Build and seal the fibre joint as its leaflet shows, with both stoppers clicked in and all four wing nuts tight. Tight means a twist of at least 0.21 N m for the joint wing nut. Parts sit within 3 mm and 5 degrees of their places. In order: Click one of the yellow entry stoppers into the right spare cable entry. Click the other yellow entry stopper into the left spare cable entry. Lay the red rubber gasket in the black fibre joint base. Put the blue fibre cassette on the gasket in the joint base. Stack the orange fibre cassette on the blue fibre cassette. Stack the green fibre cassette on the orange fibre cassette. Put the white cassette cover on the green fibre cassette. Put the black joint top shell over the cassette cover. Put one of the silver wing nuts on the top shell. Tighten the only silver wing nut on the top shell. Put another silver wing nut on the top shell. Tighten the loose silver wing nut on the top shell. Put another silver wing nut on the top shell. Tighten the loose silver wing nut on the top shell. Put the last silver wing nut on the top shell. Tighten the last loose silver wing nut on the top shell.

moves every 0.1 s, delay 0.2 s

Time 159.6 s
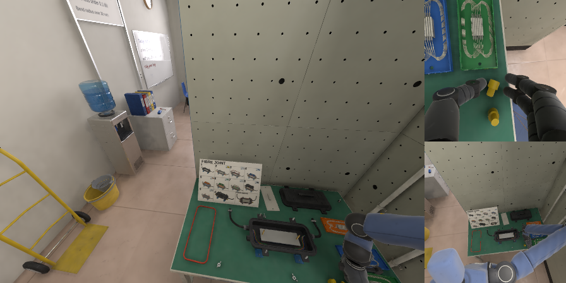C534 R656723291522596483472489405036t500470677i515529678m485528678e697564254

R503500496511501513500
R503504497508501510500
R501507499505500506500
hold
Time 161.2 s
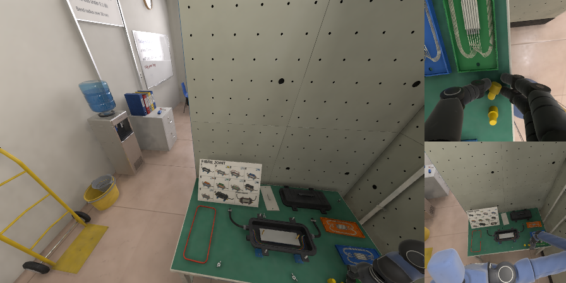C534 R657726290500600500471500404016t500481678i515518678m485521679e700565224

Ri500494500
Ri500494500
Ri500494500
Rt500502499i500499499
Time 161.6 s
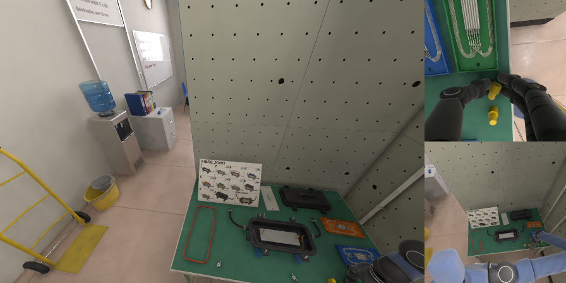C534 R657726290500600500471500404014t500480677i515512678m485522678e700565224

Rt500509497i500495497m500493498
Rt500516494i500491495m500487496
Rt500518492i500488494m500484494
Rt500515493m500483494
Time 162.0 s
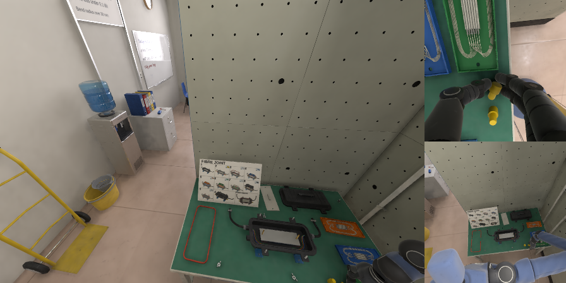C534 R657726290500600500471500404009t500483676i515507676m485522678e700565224

Rt500514494i500495498m500480493
hold
hold
R498488500501500500500
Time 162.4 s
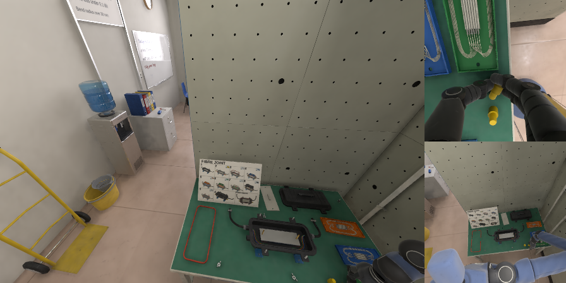C534 R657726290500600500471500404002t500486675i515499673m485523679e700565224

R497478502501498500500
R492471512503492500500
R486469524505486500500m500479492
R482469535507481500500
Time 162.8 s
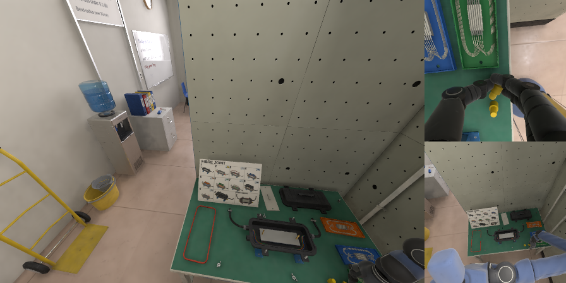C534 R656719293500600502476502403002t500486675i515499673m485523679e700565218

R481472540508478499500
R480476543508477499500
R479481543508478498500
R481492539508481498500
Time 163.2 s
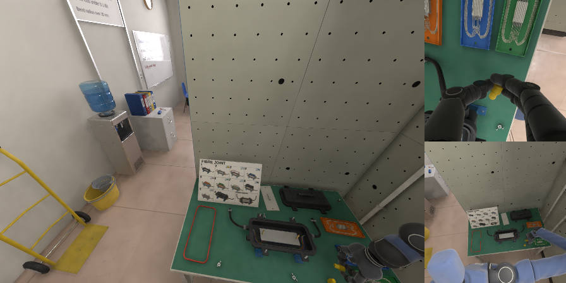C534 R648707309499599513507513401002t500486675i515499673m485523679e700563222

R484503532506485498500e499508520
R491512519504492499500
R495516511
R498511505t500512495m500478492
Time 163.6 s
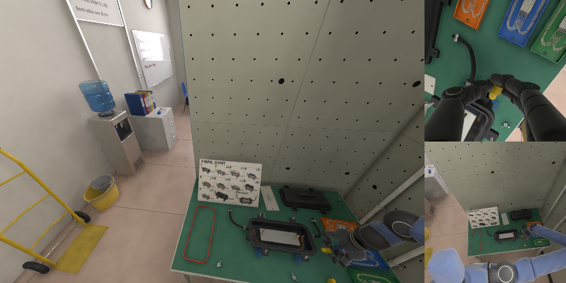C534 R643707322498598520528520406002t500486675i515499673m485523679e700565231

hold
R499498499
hold
hold
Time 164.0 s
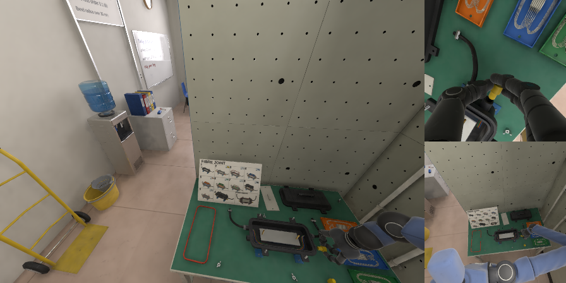C534 R642710324498598521529521406002t500486675i515499673m485523679e700566233

hold
hold
R498499500500501499500
R496500501500502498500
R494501501500502498500
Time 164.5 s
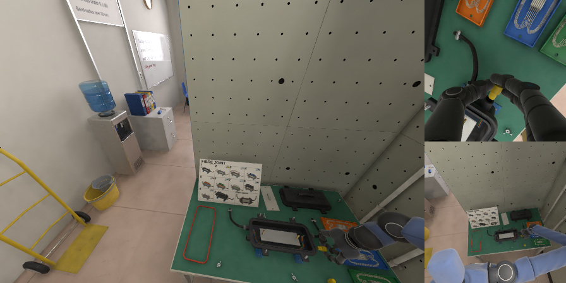C534 R642710324498598521528521406002t500486675i515499673m485523679e700566234

R495500501
R495499500
R495498500
R494498500m500478491
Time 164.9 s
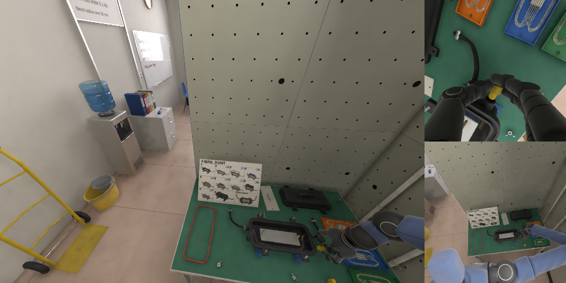C534 R641711324500598521527520406002t500486675i515499673m485523679e700567237

R493498500
R493498500
R493499500
R493499500
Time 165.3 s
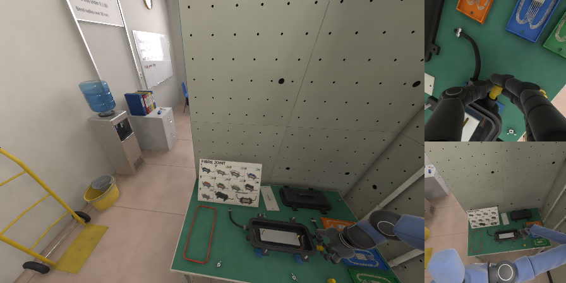C534 R638711325500598521527521406002t500486675i515499673m485523679e699567239

R493499500
R495498500
R497499500
hold
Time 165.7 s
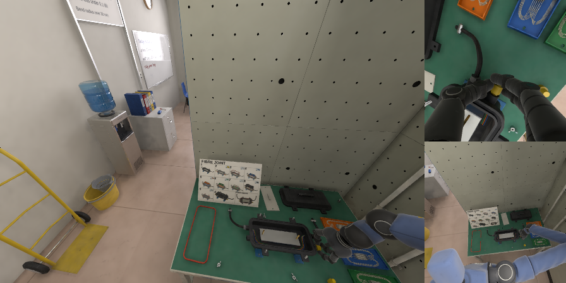C534 R636711325500598521527521406002t500486675i515499673m485523679e699567240

hold
R495498500
R491499501
R488499501t500511496m500477491
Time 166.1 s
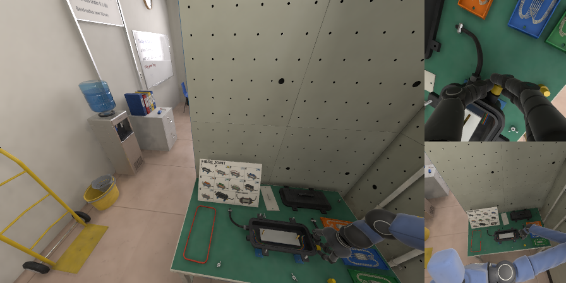C534 R636711325500598521527520406002t500486675i515499673m485523679e699568241

R487499501
R487499500t500515494m500481494
R490499500
R494499499
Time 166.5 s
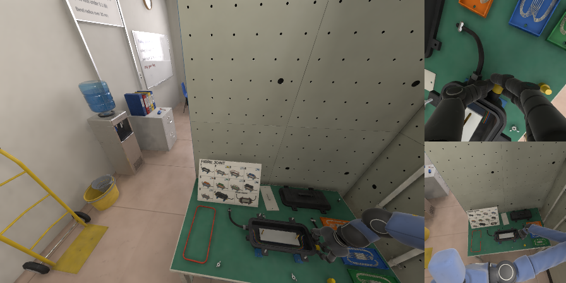C534 R634711326501598521527520406002t500488675i515500673m485525679e698568243

R498499498
R501499497
R503500498
R503500498
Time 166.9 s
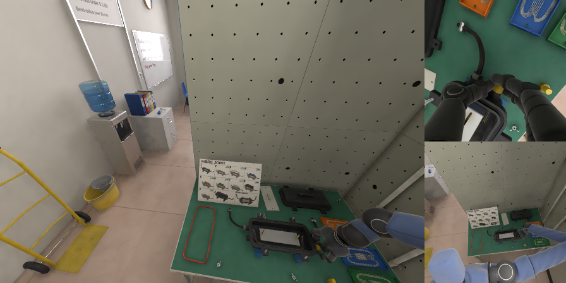C534 R635711325500598521527520406002t500488675i515500673m485525679e699568242

hold
Rt500515492i500495498m500479493
hold
hold
